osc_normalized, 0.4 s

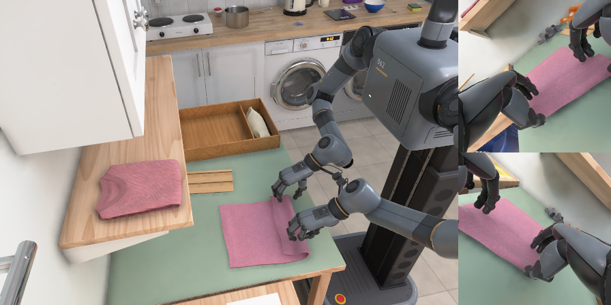R 400 8 871, 16 2 -99, 99 0 16, 40, tips 17 19 123, 26 75 125, 6 75 125, -13 40 67. L 402 165 872, 15 -3 -99, -99 4 -16, 43, tips 17 -17 124, 26 -77 125, 6 -77 125, -13 -40 67. Base. Camera 686 715 1699, -10 -76 -64, -98 17 -5

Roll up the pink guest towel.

[0.037, 0.004, -0.087, 0.005, 0.110, -0.014, 0.08, 0.000, 0.000, 0.000, 0.001, 0.013, 0.000, 0.000, 0.013, 0.000, 0.000, 0.000, 0.000, 0.054, 0.009, -0.088, 0.008, 0.097, 0.021, -0.07, 0.000, 0.008, 0.000, 0.001, -0.010, 0.000, 0.000, -0.009, 0.000, 0.000, 0.000, 0.000, 0.000, 0.000, 0.000]
